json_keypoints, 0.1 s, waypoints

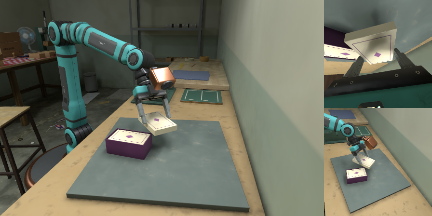R 604 -401 112, 32 -47 -82, 82 57 0, 86. Camera 699 -1070 421, -10 92 -37, 99 11 0
{"arm": {"points": [565.3, -344.7, 210.4, 560.3, -431.2, 111.8, 647.7, -370.8, 111.6]}}

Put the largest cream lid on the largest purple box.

{"arm": {"points": [487.8, -415.4, 220.0, 524.2, -493.9, 121.6, 573.2, -400.8, 121.7]}}
